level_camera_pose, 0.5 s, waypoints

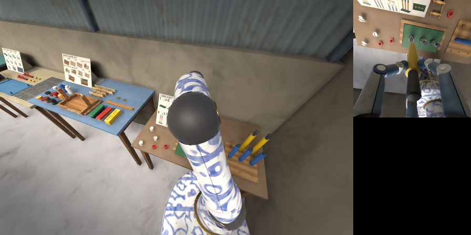R 76 518 452, 0 100 1, 75 0 -66, 25, tips 0 -18 146, 18 11 146, -19 11 146. Base. Camera 918, 0 75 66, 100 0 0
R519630363500600501575500434025t500500500i500500500m500500500 B500500500

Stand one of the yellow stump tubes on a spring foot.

R517631362499600500575501434010t500520489i475485483m527487484
